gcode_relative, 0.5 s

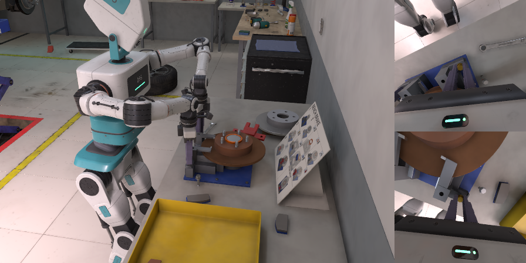R 400 -106 83, 0 0 -100, 38 -93 0, 16. L 377 129 83, 0 0 -100, 17 99 0, 16. Base. Camera 797 -1351 909, -25 85 -47, 96 28 0

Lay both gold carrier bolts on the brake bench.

T1 G91 G1 X0.0 Y0.0 Z0.0 A0.0 B0.0 C54.2 S0.0
T2 G91 G1 X0.0 Y0.0 Z0.3 A0.1 B0.0 C63.1 S0.0
